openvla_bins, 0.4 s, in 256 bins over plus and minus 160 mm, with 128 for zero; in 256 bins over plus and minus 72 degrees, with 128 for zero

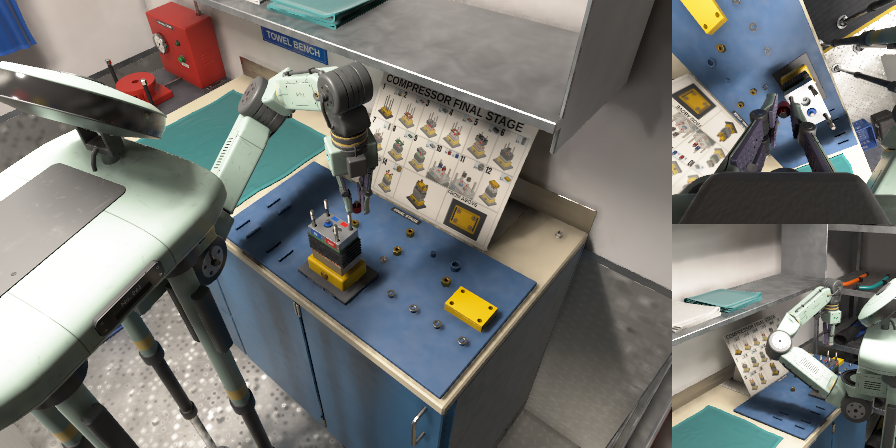R 39 -42 993, 10 70 70, -97 24 -11, 16. Base. Camera 912, -9 -71 -70

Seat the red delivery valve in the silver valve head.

98 127 134 129 139 139 17 128 128 128
